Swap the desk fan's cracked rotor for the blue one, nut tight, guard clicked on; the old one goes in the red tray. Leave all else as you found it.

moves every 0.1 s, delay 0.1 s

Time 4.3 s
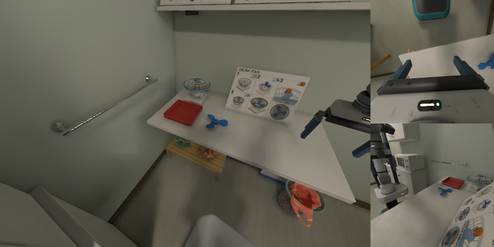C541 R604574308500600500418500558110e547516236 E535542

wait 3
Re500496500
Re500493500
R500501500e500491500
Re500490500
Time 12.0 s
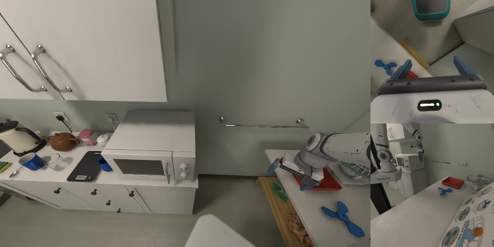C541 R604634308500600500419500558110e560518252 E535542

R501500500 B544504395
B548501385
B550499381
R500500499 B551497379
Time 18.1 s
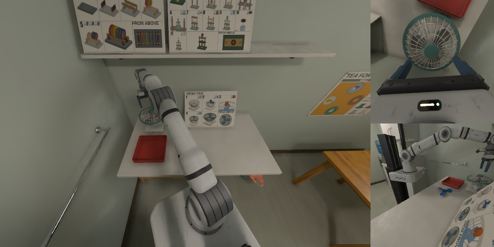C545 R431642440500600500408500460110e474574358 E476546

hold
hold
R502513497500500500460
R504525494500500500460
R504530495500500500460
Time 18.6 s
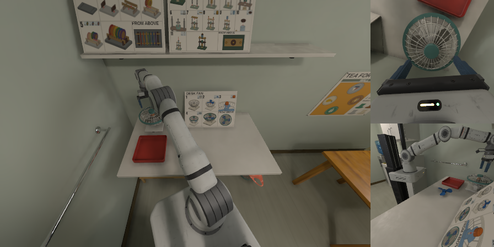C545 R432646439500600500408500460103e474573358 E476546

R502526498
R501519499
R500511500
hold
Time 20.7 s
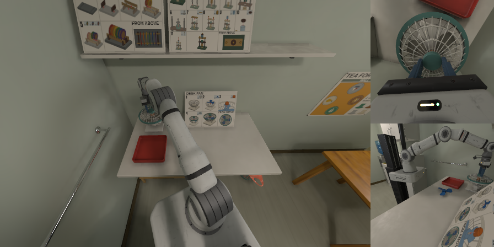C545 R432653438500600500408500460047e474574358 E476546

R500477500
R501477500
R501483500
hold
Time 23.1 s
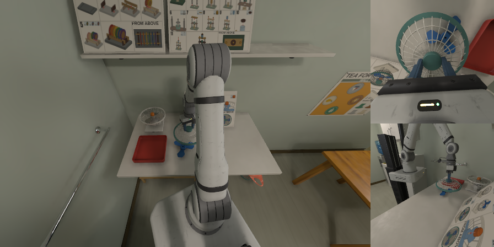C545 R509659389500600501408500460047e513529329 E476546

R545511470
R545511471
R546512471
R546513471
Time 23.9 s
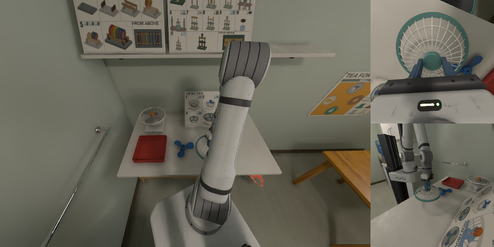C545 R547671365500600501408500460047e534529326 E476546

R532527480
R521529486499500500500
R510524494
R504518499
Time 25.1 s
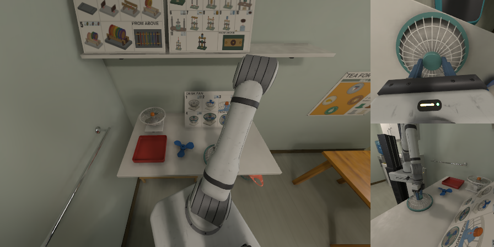C545 R557686359500600500408500460048e546538336 E476546

hold
R500502500
R500500500500500500521
hold
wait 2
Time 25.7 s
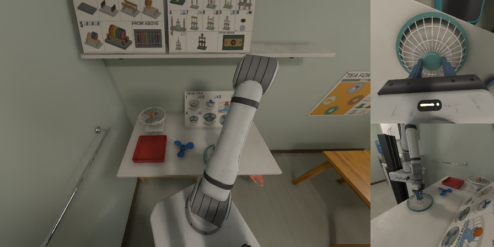C545 R557686358500600500408500461054e545538336 E476546

hold
hold
hold
hold
R494488503500502500478
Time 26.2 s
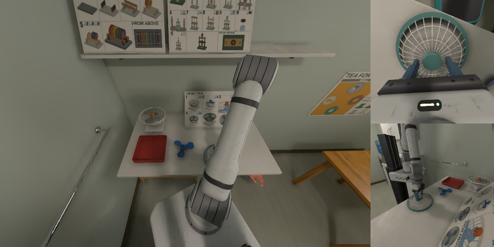C545 R557686358500600500408500461068e545538336 E476546

R487476508500506500500
R474474516500513500500
R463479523500519500500
R457483528499523500500
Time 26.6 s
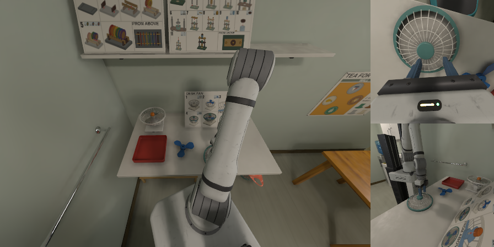C545 R547677365501600500403501477046e535532331 E476546

R455485528500525501500
R455487528500527501500
R455488529500528501500
R454488530500529500500
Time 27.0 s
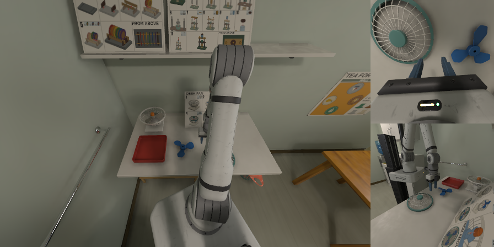C545 R528671377500600500401500515046e523531332 E476546

R454489529500530500500
R454489528501531501500
R455489529501532501500
R455489529500533501500
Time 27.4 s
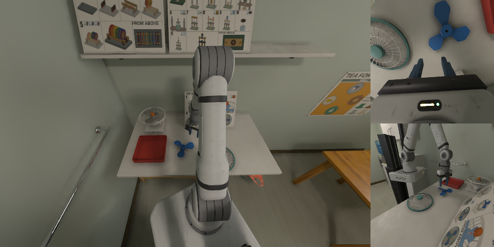C545 R511666387500600500415500552046e515532334 E476546

R454489529500534501500
R454489529501534501500
R455488528501533500500
R455489528500533500500
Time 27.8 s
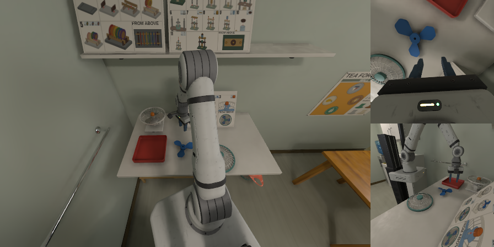C545 R489661401500600500455500589046e503537338 E476546

R455489529500533501500
R455489529501533501500
R455489528501533500500
R454489528500532500500
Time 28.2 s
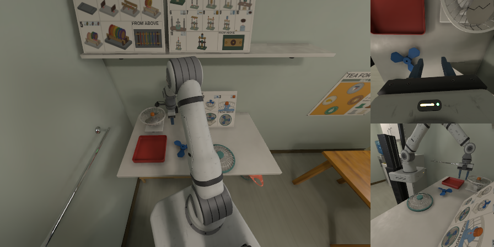C545 R470656414500600500501500600046e494543343 E476546

R454489529500531501500
R455490529501529501500
R455490528501528500500
R455491528501527500500
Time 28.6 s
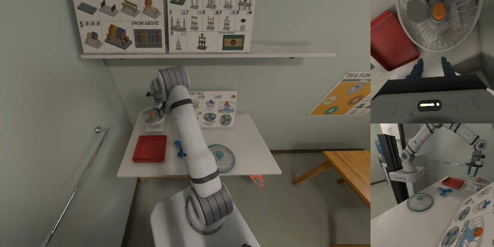C545 R451651426500600500543500590046e485554350 E476546

R456493528501526500500
R462496524500524501500
R469499520500521501500
R480502513501514500500
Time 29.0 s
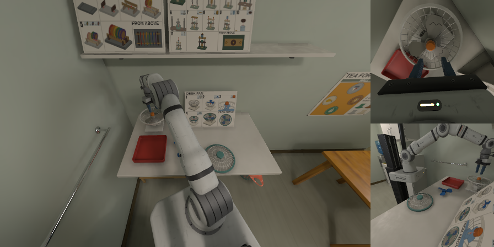C545 R435649436500600499572500570046e476570356 E476546

R490505506501507500500
R497504502
hold
R500500500500500500500
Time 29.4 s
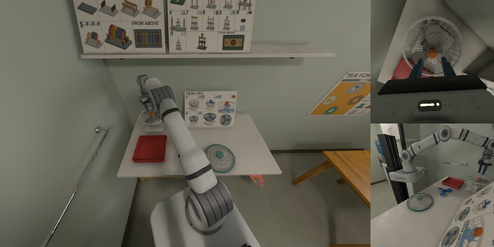C545 R432651438500600500576500565046e474574358 E476546

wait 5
R501499500
hold
hold
R500500500
hold
R500507500
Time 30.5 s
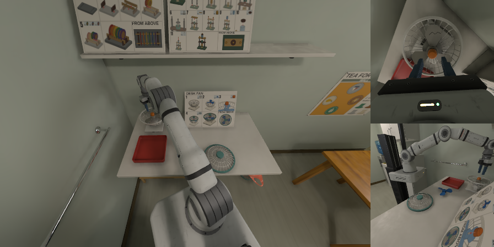C545 R432651438500600500576500565046e474574358 E476546

R501519500
R501527500
R501527501
R500520500
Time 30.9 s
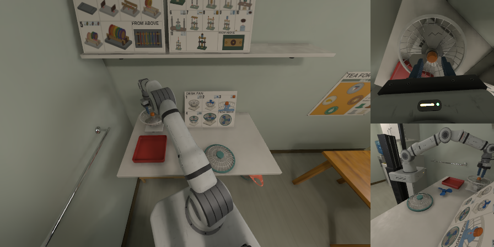C545 R433660438500600500576500565046e474577359 E476546

R500513500
R500506500
hold
hold
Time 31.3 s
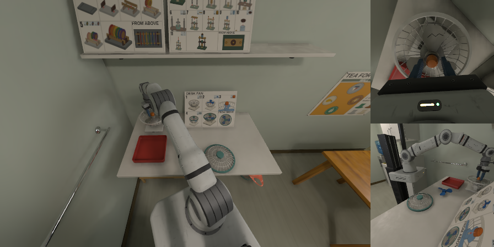C545 R433664439500600500576500565046e473579360 E476546

R500500500500500500460
R500500500500500500460
R500500499500500500460
R500499499500500501461
hold
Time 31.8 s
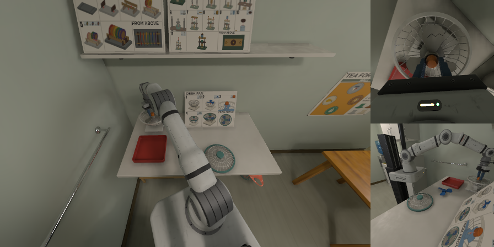C545 R433664438500600500576500565029e474579360 E476546

hold
hold
hold
R501499500500477500500
R501499500500454500500
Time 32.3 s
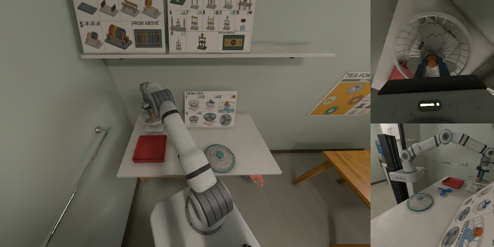C545 R433664438500600500568500573029e474579360 E476546

R501499500500444500500
R501499500500443500500
R501499500500442500500
R501499500500442500500
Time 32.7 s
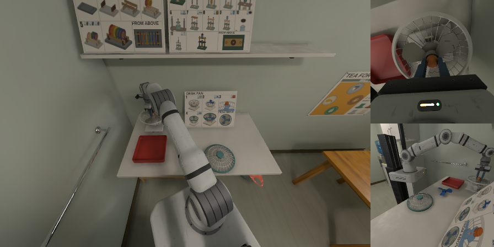C545 R433664438500600500492500600028e474578360 E476546

R501499500500443499500
R501499500500443499500
R501499500500443500500
R501499500500443500500
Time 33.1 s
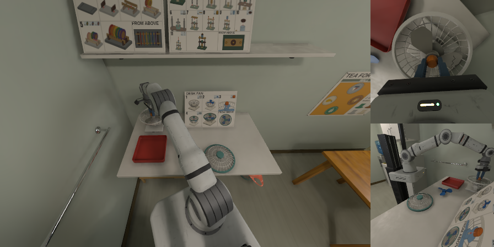C545 R433664438499600500421500561028e474578360 E476546

R501499500500443499500
R501499500500443499500
R501499500500443499500
R501499500500443499500
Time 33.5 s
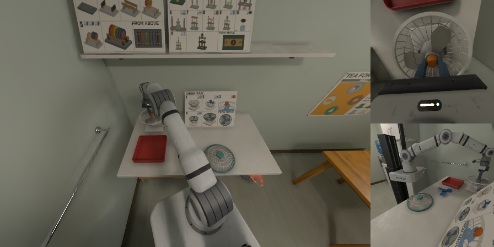C545 R433664438500600500402500482028e474579360 E476546

R501499500500443499500
R501499500500442499500
R501499500500442499500
R501499500500443499500
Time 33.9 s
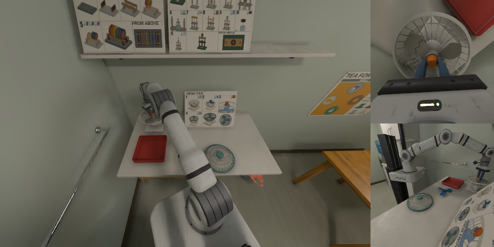C545 R433664438500600500448499415028e474579360 E476546

R501499500500443499500
R501499500500443499500
R501499500501443499500
R501499500501443500500
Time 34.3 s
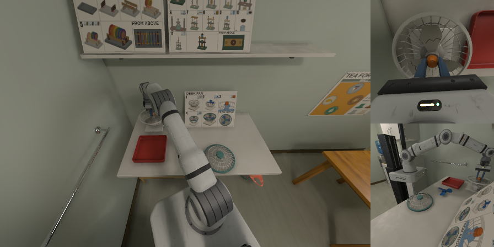C545 R433664438500600500527500404028e474579360 E476546

R501499500500443500500
R501499500500443500500
R501499500500443500500
R501499500500443500500
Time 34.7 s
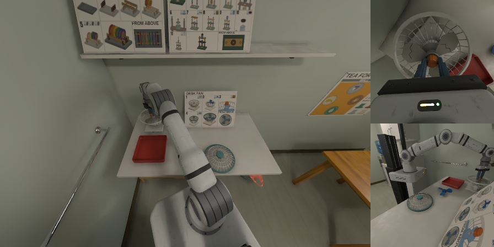C545 R433664438500600500590500456028e474579360 E476546

R501499500500443500500
R501499500500446500512
R501499500500466500500
R501499500500487500500
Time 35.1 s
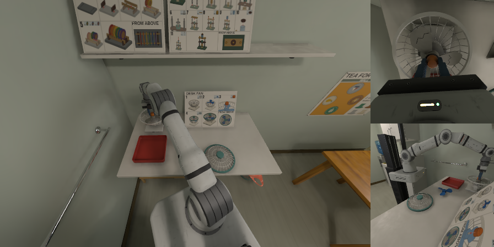C545 R433664438500600500597500524035e474579360 E476546

hold
R499500500500504500500
R500500500500523500500
R500500500501544500500
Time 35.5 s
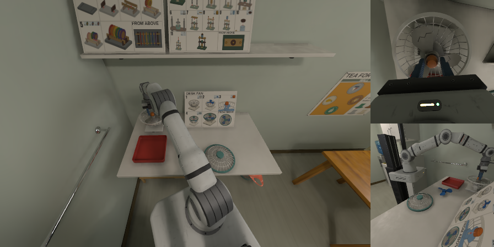C545 R433664439500600500599500513040e474579360 E476546

R500499500501555500500
R500499499500557500500
R500500499500557500500
R500500500500557500500
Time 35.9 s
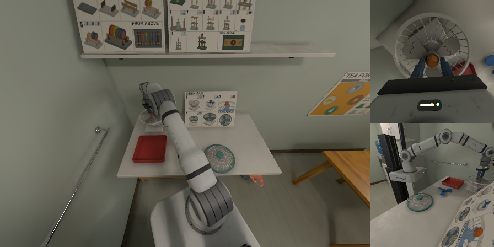C545 R433664438500600500578500437040e474578360 E476546

R500499500500557500500
R500500500500557500500
R500500500500557500500
R500500499500557500500
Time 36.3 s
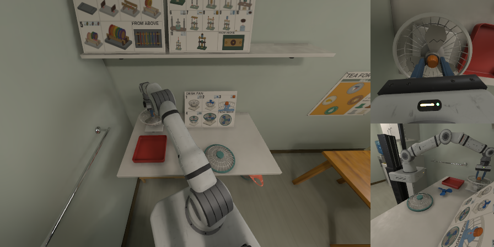C545 R433664439500600500505500400040e473579360 E476546

R500499499500557500500
R500499500501557500500
R500500500501557500500
R500500500500557500500
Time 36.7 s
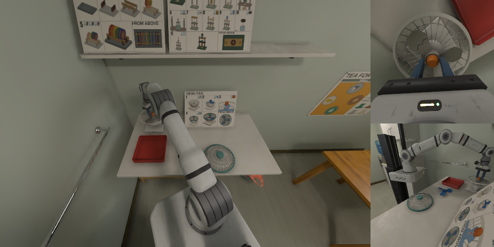C545 R433664438500600500429501429040e473579360 E476546

R501499500500557501500
R501500500500557501500
R500500499500557500500
R500500500500557500500
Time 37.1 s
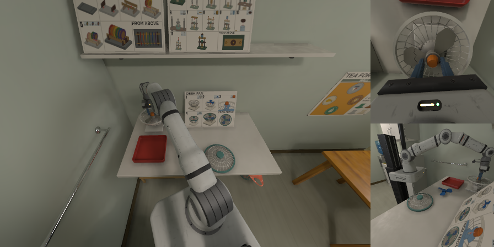C545 R433664438500600500400500505040e474579360 E476546

R500499500500557500500
R500499500500557500500
R500500500501557500500
R500500500501553500500
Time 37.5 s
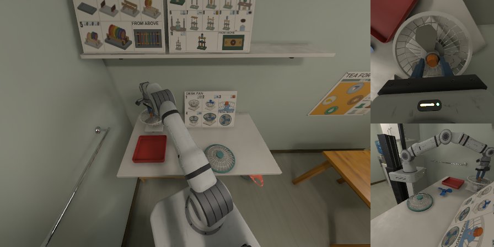C545 R433664438500600500436500577040e474579360 E476546

R500499500500534500500
hold
R500500500500502500500
R500500499500500500460
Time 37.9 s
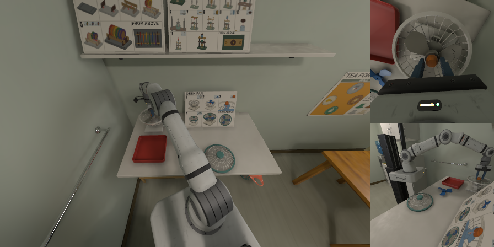C545 R433664439500600500462500593040e474579360 E476546

hold
hold
hold
hold
